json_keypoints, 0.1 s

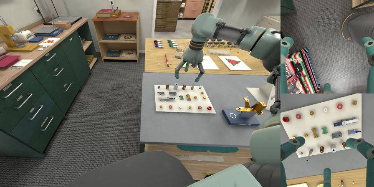R 523 -426 179, -1 0 -100, 89 46 0, 91, tips 0 -59 147, 44 26 147, -44 26 147. L 336 443 397, 0 0 -100, 0 -100 0, 142, tips 0 82 147, 71 -41 147, -71 -41 147. Base. Head -18 45. Camera 102 -25 564, 67 -22 -71, -31 -95 0
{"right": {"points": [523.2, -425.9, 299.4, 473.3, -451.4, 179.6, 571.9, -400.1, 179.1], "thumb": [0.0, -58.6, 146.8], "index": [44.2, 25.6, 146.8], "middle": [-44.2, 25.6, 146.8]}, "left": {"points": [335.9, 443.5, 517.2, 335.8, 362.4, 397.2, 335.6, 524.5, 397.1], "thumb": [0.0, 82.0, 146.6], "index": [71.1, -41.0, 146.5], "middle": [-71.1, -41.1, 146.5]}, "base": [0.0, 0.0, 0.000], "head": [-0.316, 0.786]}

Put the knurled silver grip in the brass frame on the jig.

{"right": {"points": [536.1, -428.7, 289.9, 494.5, -450.2, 170.1, 576.8, -407.3, 169.8], "thumb": [0.0, -50.6, 146.8], "index": [34.2, 19.6, 146.8], "middle": [-34.2, 19.6, 146.8]}, "left": {"points": [336.1, 443.5, 517.0, 336.2, 362.3, 397.1, 336.0, 524.4, 397.0]}, "base": [0.0, 0.1, 0.000], "head": [-0.314, 0.786]}
